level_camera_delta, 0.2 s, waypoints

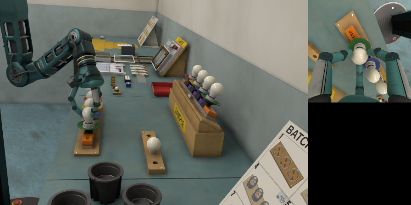R -196 405 980, 0 100 -1, -59 1 80, 43, tips 0 -30 151, 26 15 151, -25 14 151. Base. Camera 1318, 2 34 94, 100 -7 0

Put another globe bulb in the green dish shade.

R501501500500501500524t500488501i510506501m489507501 B500500500
